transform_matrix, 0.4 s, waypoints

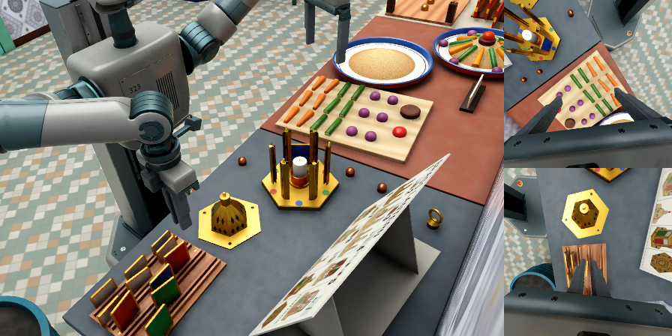R 545 -268 138, 0 1 -100, 100 -9 0, 14. L 481 339 242, 0 0 -100, -94 34 0, 128. Base. Camera 1076 -572 794, -53 52 -67, 75 66 -8
right matrix: 0.094 0.996 0.002 0.545 0.996 -0.094 0.006 -0.268 0.006 0.002 -1.000 0.138; gripper: 0.014
left matrix: -0.340 -0.940 -0.004 0.481 -0.941 0.340 0.002 0.339 -0.001 0.004 -1.000 0.242; gripper: 0.128
base: 0.000 0.000 0.000

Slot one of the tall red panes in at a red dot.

right matrix: 0.022 1.000 0.000 0.543 1.000 -0.022 0.006 -0.305 0.006 0.000 -1.000 0.108
left matrix: -0.340 -0.940 -0.004 0.481 -0.941 0.340 0.003 0.339 -0.001 0.005 -1.000 0.242
